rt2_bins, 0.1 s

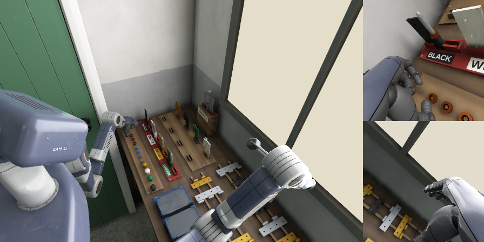R 582 -198 1170, 0 0 -100, 100 0 0, 96, tips 15 -12 123, 21 106 124, 4 106 125, -13 107 122, -28 104 102. L 387 571 888, 4 4 -100, -70 -72 -6, 17, tips 17 -24 107, 17 -69 108, 6 -44 74, -10 -40 66, -21 -39 59. Base. Camera 134 -327 1749, 42 63 -66, 83 -55 0

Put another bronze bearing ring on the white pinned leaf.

0 128 128 128 128 128 128 0 128 128 128 128 128 128 128 128 128 128 128 128 128 128 128 128 128 127 128 128 129 210 128 128 128 128 128 128 128 128 128 128 128 128 128 128 128 128 128 128
